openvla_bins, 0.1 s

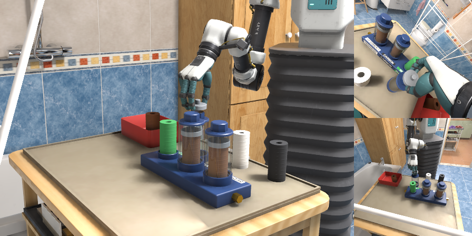R 58 -39 1206, 0 97 25, -68 18 -71, 44, tips 15 17 124, 24 77 125, 6 77 125, -9 41 58, -21 40 52. Base. Camera 1244, 0 -97 -25

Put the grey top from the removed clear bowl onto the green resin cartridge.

122 126 122 129 128 128 79 128 128 128 128 128 128 128 128 128 128 128 128 128 128 128 128 128 128
